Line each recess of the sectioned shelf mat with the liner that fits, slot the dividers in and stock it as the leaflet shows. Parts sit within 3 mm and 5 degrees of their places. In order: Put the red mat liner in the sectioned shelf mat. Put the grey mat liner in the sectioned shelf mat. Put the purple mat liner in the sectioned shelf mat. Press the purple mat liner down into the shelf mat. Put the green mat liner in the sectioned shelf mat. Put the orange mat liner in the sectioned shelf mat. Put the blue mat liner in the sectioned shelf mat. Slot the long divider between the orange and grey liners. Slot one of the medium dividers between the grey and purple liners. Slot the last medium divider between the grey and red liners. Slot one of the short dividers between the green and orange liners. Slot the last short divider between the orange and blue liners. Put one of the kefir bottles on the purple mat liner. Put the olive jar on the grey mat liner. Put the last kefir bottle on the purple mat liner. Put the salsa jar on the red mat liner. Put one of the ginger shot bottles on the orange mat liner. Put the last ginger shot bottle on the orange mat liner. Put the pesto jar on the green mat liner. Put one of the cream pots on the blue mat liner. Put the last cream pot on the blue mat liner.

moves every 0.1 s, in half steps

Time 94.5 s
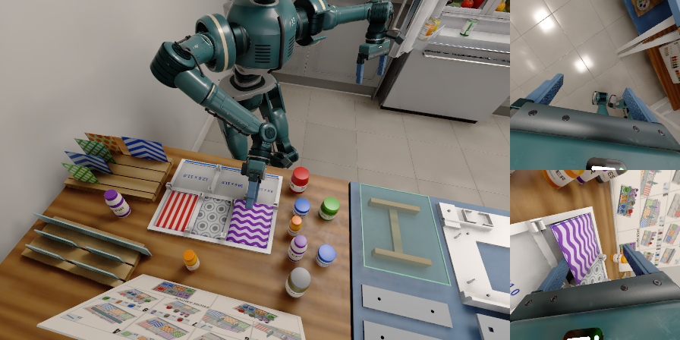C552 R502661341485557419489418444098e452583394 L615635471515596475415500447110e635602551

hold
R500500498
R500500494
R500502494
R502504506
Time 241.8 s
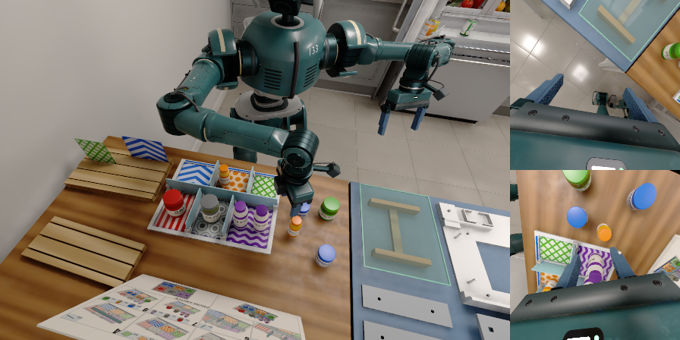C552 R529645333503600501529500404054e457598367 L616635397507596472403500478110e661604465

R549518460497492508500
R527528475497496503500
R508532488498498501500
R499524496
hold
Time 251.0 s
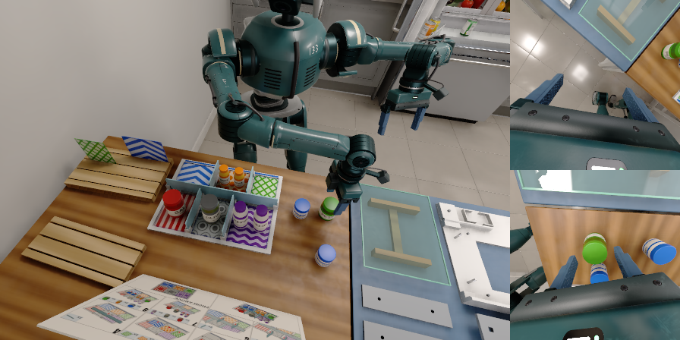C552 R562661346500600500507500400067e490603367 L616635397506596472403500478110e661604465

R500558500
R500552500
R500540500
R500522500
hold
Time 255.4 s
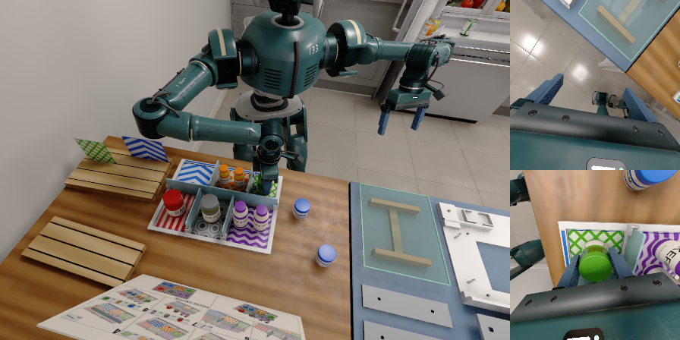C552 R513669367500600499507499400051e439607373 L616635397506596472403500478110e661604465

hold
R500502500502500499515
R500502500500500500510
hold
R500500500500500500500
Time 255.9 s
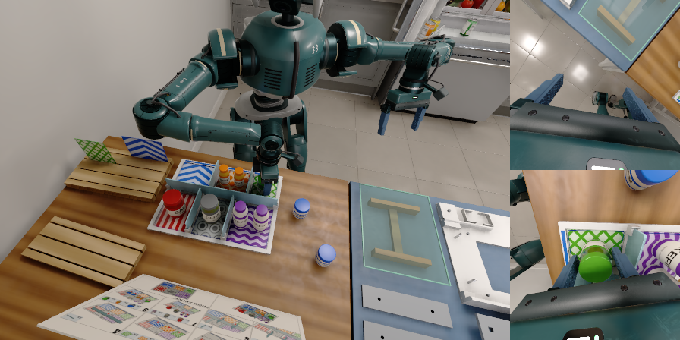C552 R513670367500600500507500400061e439607372 L616635397506596472403500478110e661604465

hold
hold
R500476500
R500452500
R500434500
R500430500500502500500
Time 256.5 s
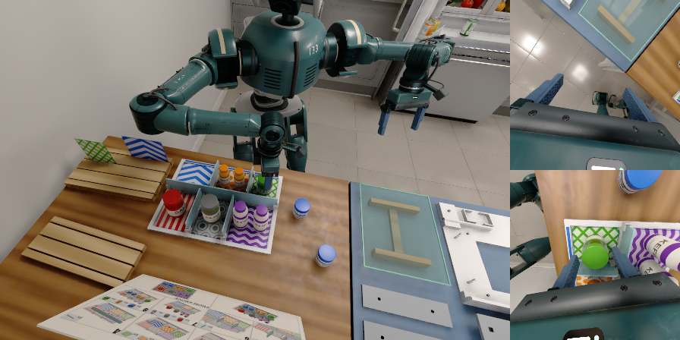C552 R513659367500600500506499400061e438603373 L616635397506596472403500478110e661604465

R505438496499504496500
R510452488497510493500
R521472471498516488500
R535486450495522482500
R545496433492526479500e512504493
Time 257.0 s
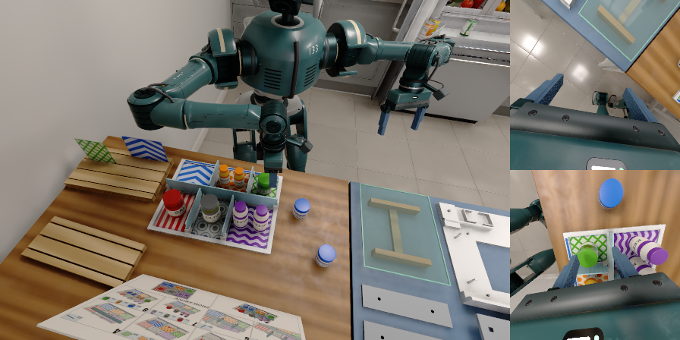C552 R519650359510599496493496400061e439600373 L616635397506596472403500478110e661604465

R551500425491530478505e516504492
R554504422491530476500
R555504419491530476500
R554502417491530476500
R555502419491532476500
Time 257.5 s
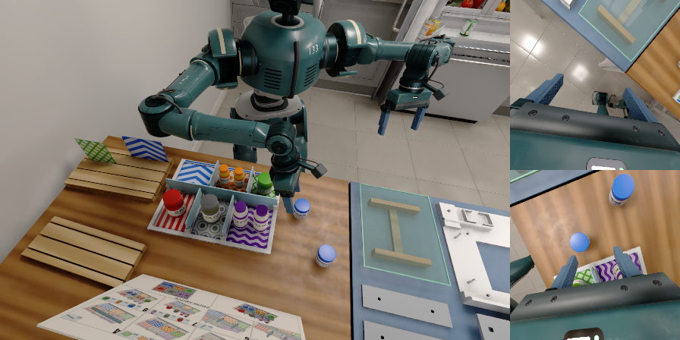C552 R531651341526595485468494406066e445603370 L616635397507596472403500478110e661604465

R555502419490532474500
R553504420490530474500
R551504421491528476500
R549506426491528478500
R539510440493524481500
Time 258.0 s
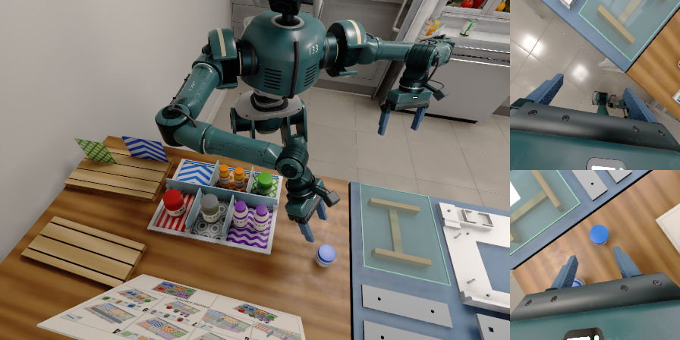C552 R545652320540586469443497418066e454607367 L616635397507596472403500478110e661604465

R528516455494520485500
R517524472494514490500
R510530488495508493500
R505522496
hold
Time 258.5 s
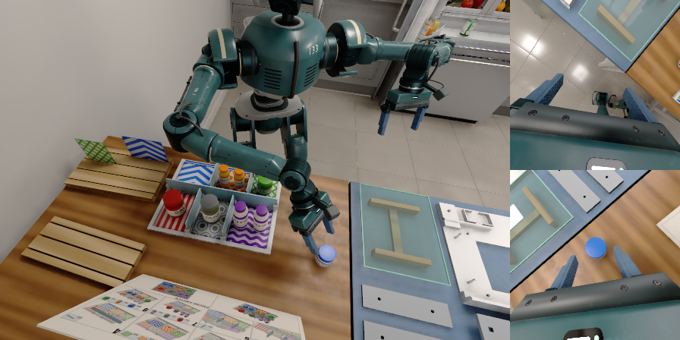C552 R549657313543582462434500425066e458612367 L616635397506596472403500478110e661604465

hold
hold
R507518491500500500495e510500498
R514534482
R523546476
R526550477
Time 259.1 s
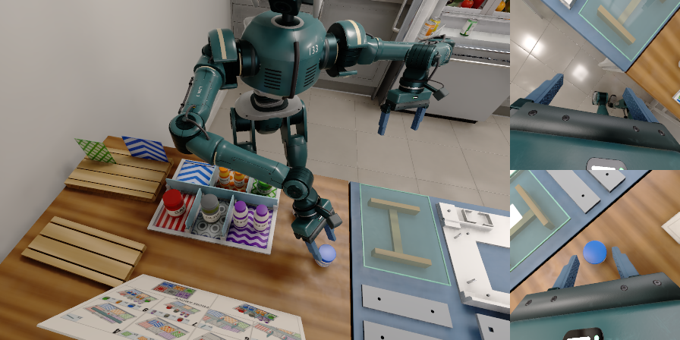C552 R552663310543582462434500425061e462614366 L616635397506596472403500478110e661604465

R524544480500498500500
R520534484
R510518492
hold
hold
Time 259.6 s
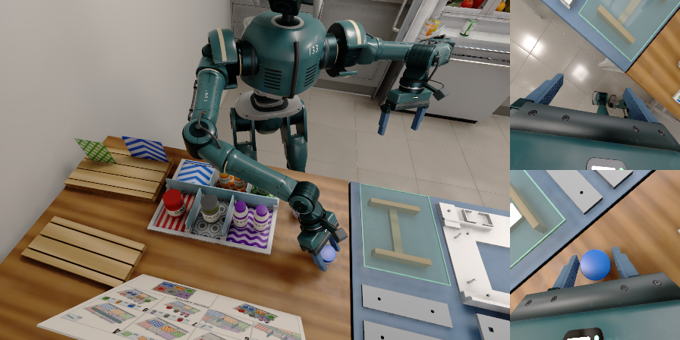C552 R556671307543582462434500424061e468618366 L616635397506596472403500478110e661604465

R499498498500500500473
hold
hold
hold
hold
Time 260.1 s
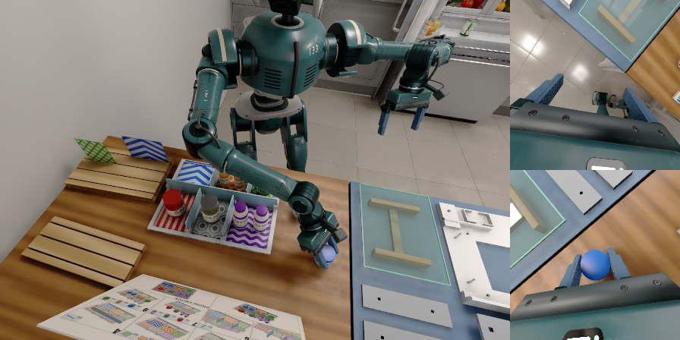C552 R556670307543582462435500424046e468618366 L616635397506596472403500478110e661604465

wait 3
R500494500
R500486500
R500466500
R501448502500498500500
R501422502500496500500
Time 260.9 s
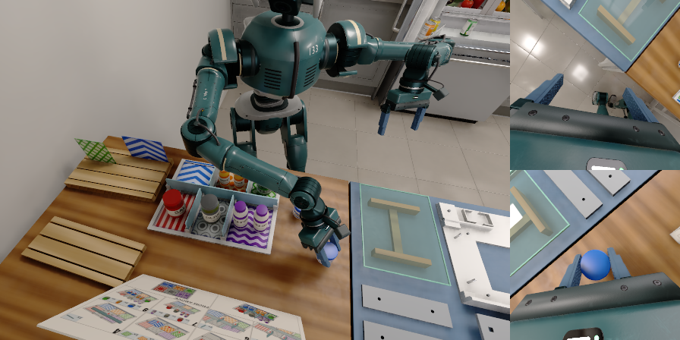C552 R556664307544582463435500424045e467615366 L616635397506596472403500478110e661604465

R497406503500494500500
R483402513500492500500
R465412526500490500500
R444434543500488500500
R425458556502486499500
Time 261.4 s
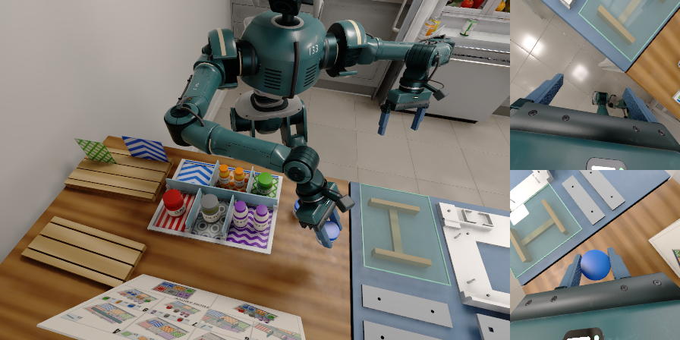C552 R549642312546582466441500419045e458605366 L616635397506596472403500478110e661604465

R415478564502486499500
R412492568501486502500
R413498570503486501500
R411500570502486499500
R411502568502488499500e404502558
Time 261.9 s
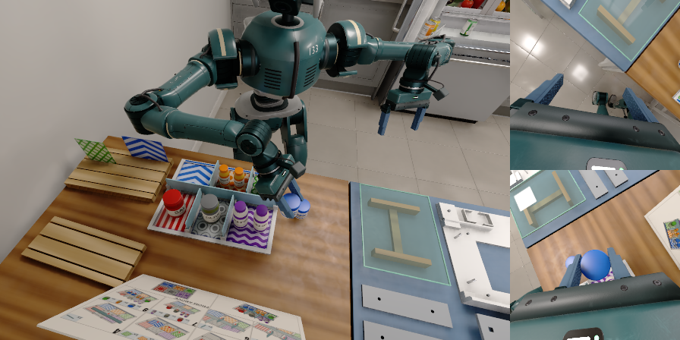C552 R527638330550582472451500413045e432606376 L616635397506596472403500478110e661604465

R411502568502488499500e409500565
R411500568503488501500e416500573
R411500568501486502500e419502580
R411500568501486502500e425500589
R411500570502488499500e430500597
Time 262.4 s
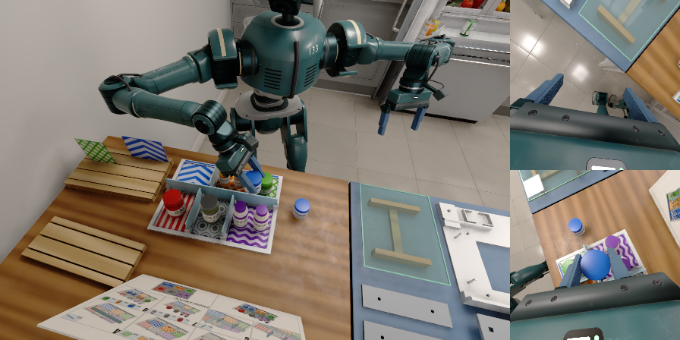C552 R506638345553582476460499408045e410606396 L616635397506596472403500478110e661604465

R411500570502488499500e437498605
R411500568502486499500
R412500568502486499500
R412504568503488501500
R415510564501488502500
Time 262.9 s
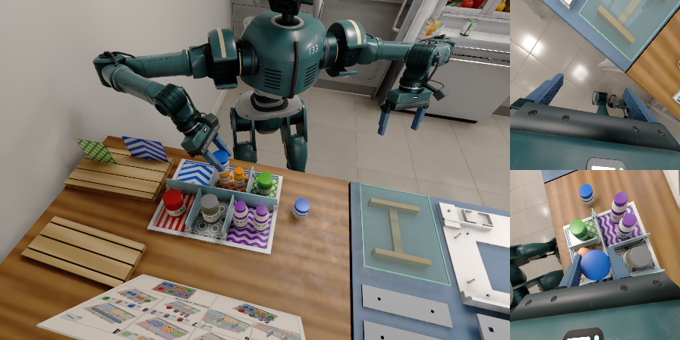C552 R481638365555582483471500404045e397604425 L616635397506596472403500478110e661604465

R420518560500488500500
R436534550502488499500e493500588
R454552537502490499500
R477566517
R492576507501496502500
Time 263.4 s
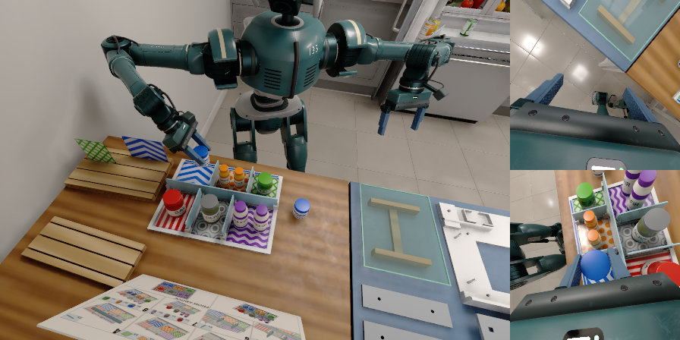C552 R466648376557581489480500402045e395603446 L616635397506596472403500478110e661604465

R498572501
R500564500
R500552500
R500542500
R500524500
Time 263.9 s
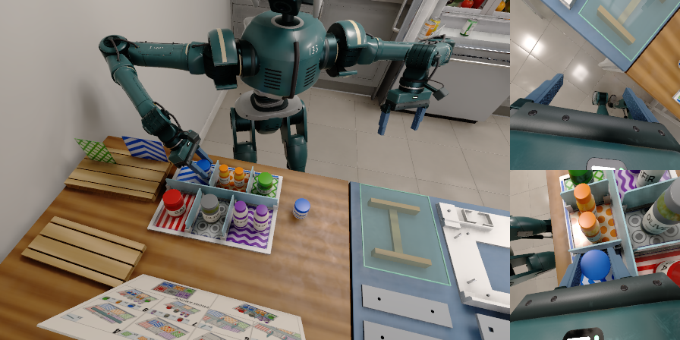C552 R466664376556582489481500402045e395602443 L616635397506596472403500478110e661604465

hold
hold
hold
R496510500
R492520501
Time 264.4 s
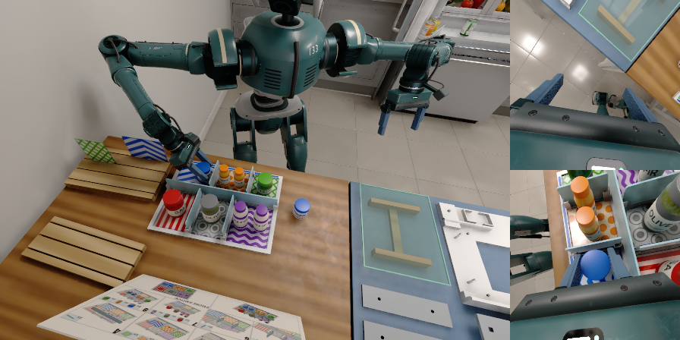C552 R466666376556582489481500402045e395602443 L616635397506596472403500478110e661604465

R494522500
R498516501
R500508500
hold
hold
R500502500500500500514
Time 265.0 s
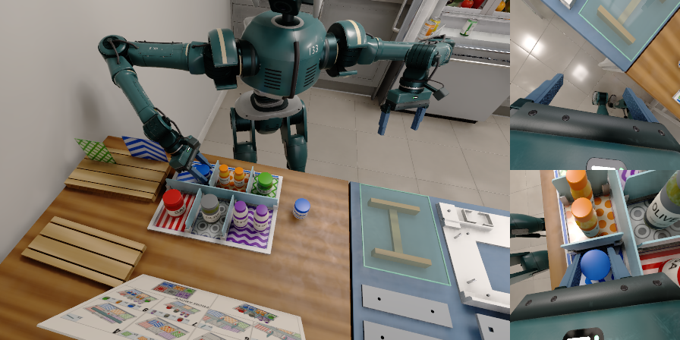C552 R465669376556582489481500402045e395602442 L616635397506596472403500478110e661604465

R500502500500500500510
hold
hold
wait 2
R486482503e499504520
R474462506
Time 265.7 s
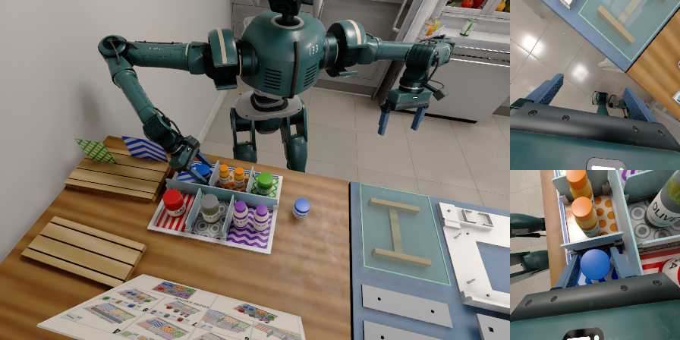C552 R465669376556582489481500402055e395602443 L616635397506596472403500478110e661604465

R464446507
R466442507500500500511
R479442502501500504500
R499446496502500506500
R531458486502500510500
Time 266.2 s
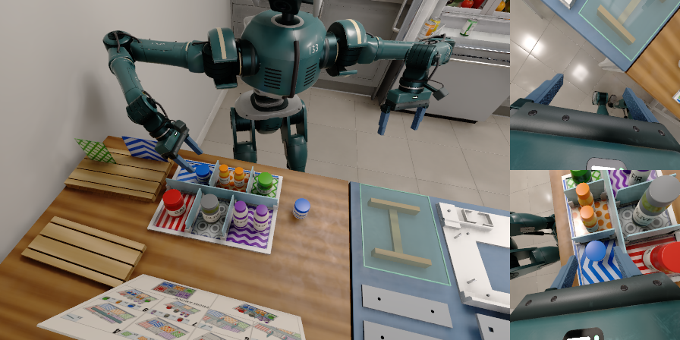C552 R458654377554583489481500402066e395602450 L616635397506596472403500478110e661603466

R560472477503500514500
R584486468505500518500
R595494464505500519500
R601498461503500518500
R601498461503500518500
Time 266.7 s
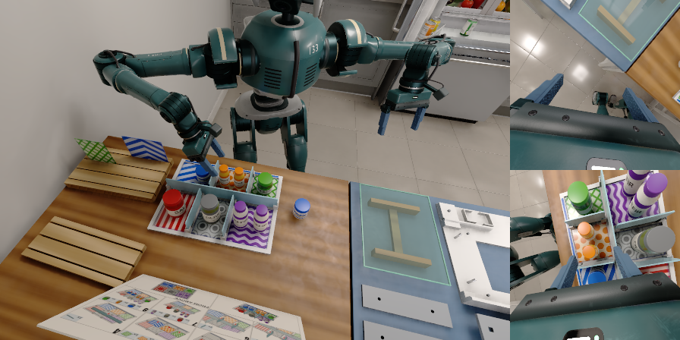C552 R479650369541591492481500402066e398605420 L616635397507596472403500478110e661603465

R599498462503500518500
R599498462503500518500
R601498461503500518500e596500371 Le498500501
R601500461503500518500e608490384
R599500462503500518500
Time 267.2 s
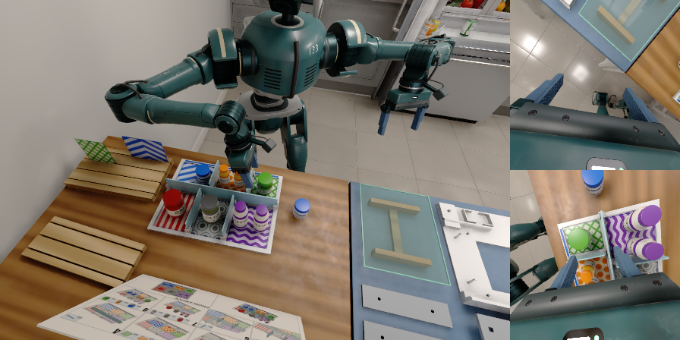C552 R503649360527596495481500402066e421607385 L616635397507596472403500478110e661604465

R599498462503500518500
R600498464503500518500
R598500465503500518500
R593504464502500516500
R586510467502500516500
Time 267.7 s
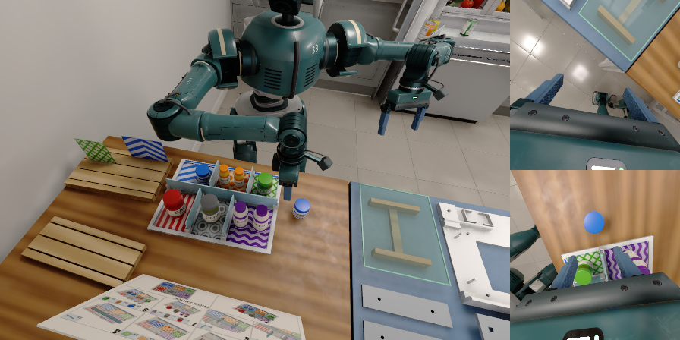C552 R531649350509600499481501402066e453604367 L616635397507596472403500478110e661604465

R565522475501500513500
R541532484499500509500
R516540492500500506500
R505540496
R500526500
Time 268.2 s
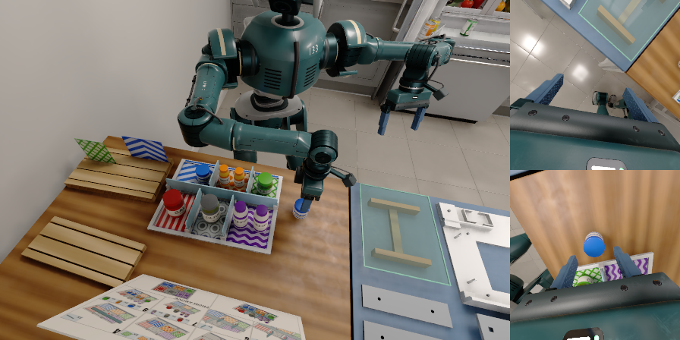C552 R541656346500600500480500402066e468606365 L616635397507596472403500478110e661604465

R500510500
hold
hold
R503514501
R505528502500500500495
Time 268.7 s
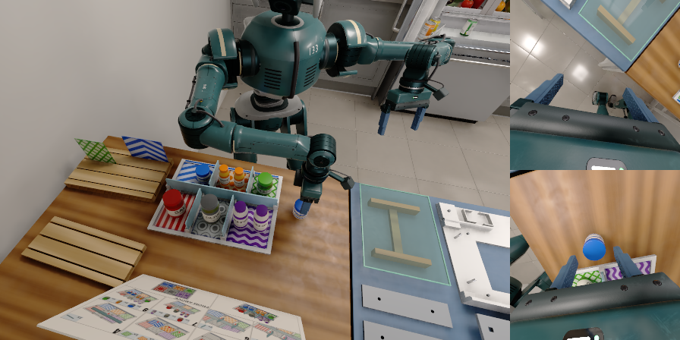C552 R541660346501600500480500402066e468607365 L616635397506596472403500478110e661604465

R504542500
R502546499
R500540500500500500505
R501530502
R500516500
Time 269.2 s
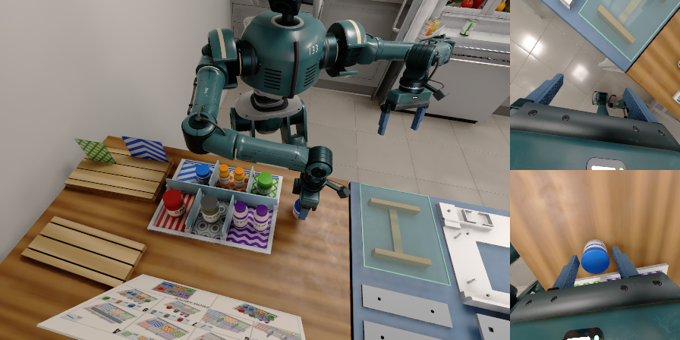C552 R541670346500600500480500402061e469612365 L616635397506596472403500478110e661604465

R500506500
hold
R500500500500500500472
hold
hold
hold
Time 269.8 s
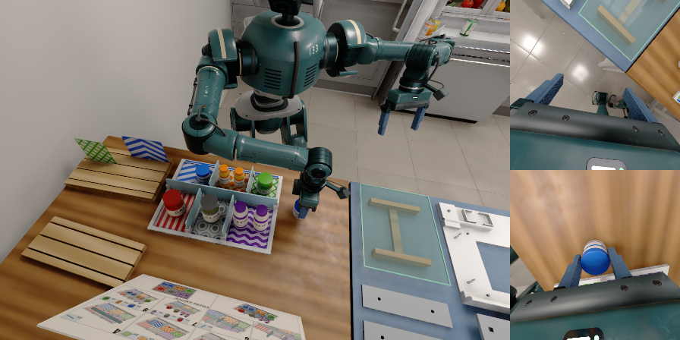C552 R541670346500600500480500402046e469612365 L616635397506596472403500478110e661604465

hold
hold
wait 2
R500494500
R500486500
R500466500
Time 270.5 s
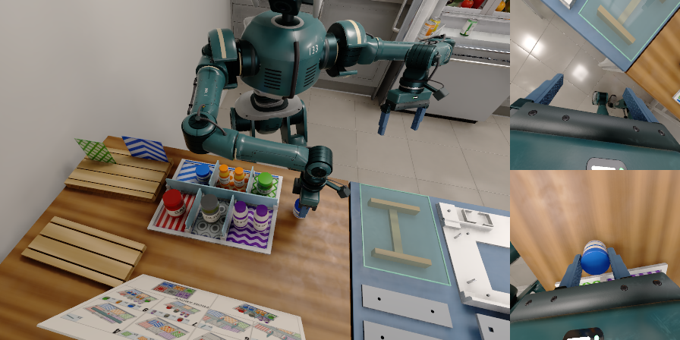C552 R541669346500600500480500402045e469612365 L616635397506596472403500478110e661604465

R500446500
R500420500
R494404502
R474408510
R450426519
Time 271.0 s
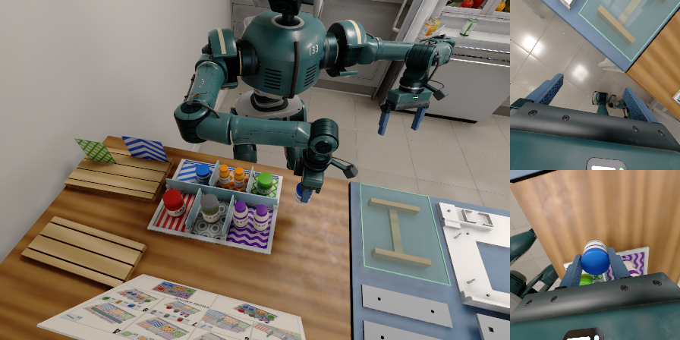C552 R538648347501600500481500402045e467602365 L616635397506596472403500478110e661604465

R421452528
R403472533
R395490538e397492528
R393500539
R393504539
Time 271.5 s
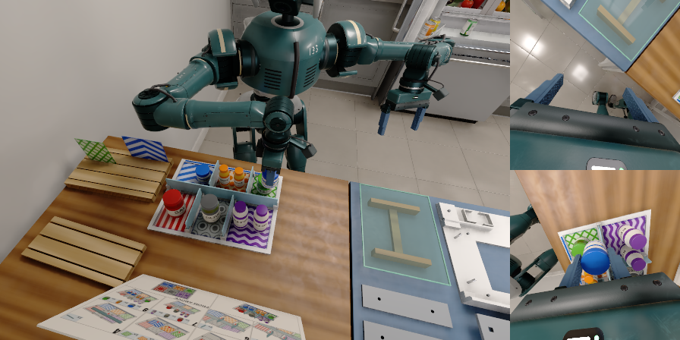C552 R512642356501600499480499402045e442599371 L616635397506596472403500478110e661604465

R393506539
R393506539
R393506539
R392504537
R390506538
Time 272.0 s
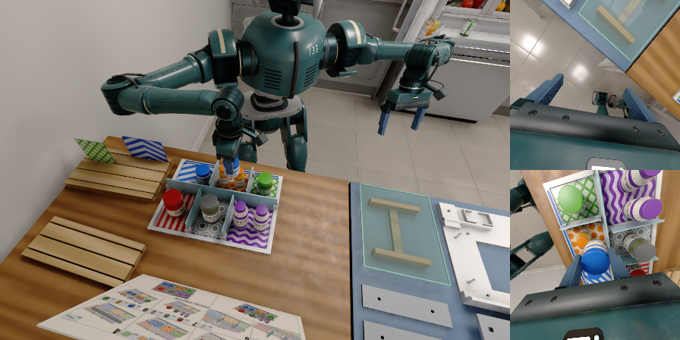C552 R484644366501600499480499402045e417602388 L616635397506596472403500478110e661604465

R393506539
R393506539
R395506538
R398506537502500499500
R404512535
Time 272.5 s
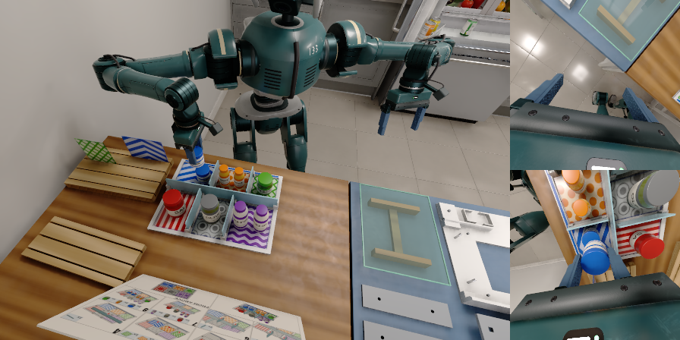C552 R457645376501600500480500402045e399605418 L616635397506596472403500478110e661604465

R415520530
R441532520
R468544512
R489556504
R498560501
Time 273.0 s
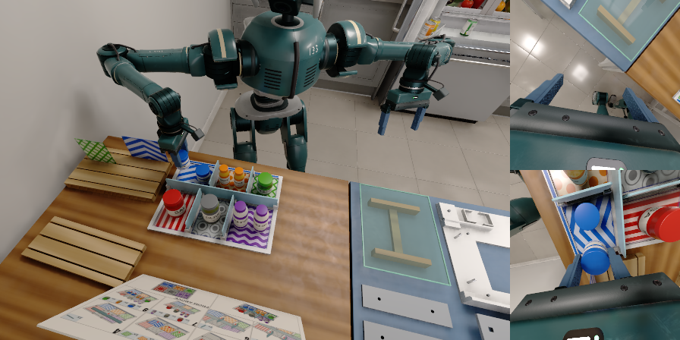C552 R446656380501600500481500402045e395605435 L616635397506596472403500478110e661604465

R500554500
R500544500
R500526500
hold
hold
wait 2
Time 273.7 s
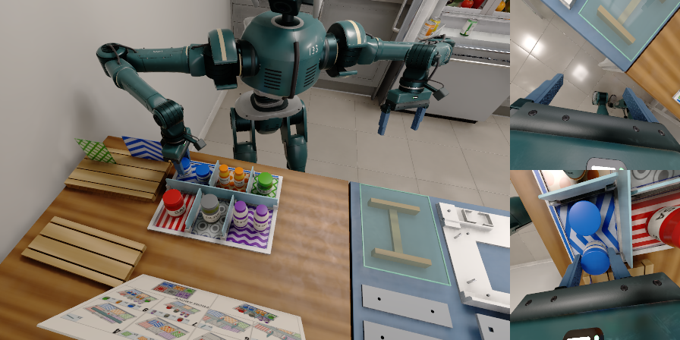C552 R446664380501600500480500402045e395604435 L616635397506596472403500478110e661604465

R502510499
R504522500499500503500
R504526500
R502520499
hold
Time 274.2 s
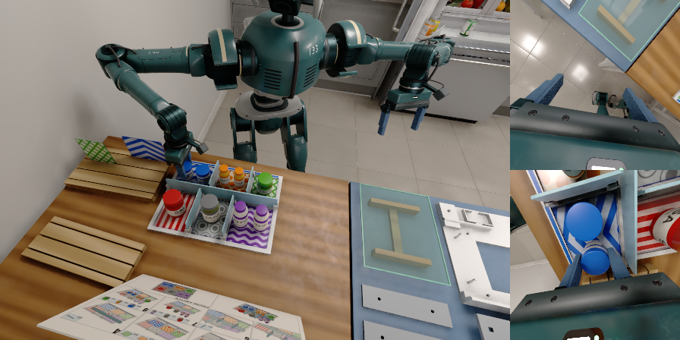C552 R447668380499600500481500402045e395604433 L616635397506596472403500478110e661604465

R500502500
hold
hold
R500502500502500499514
R500502500502500499510
hold
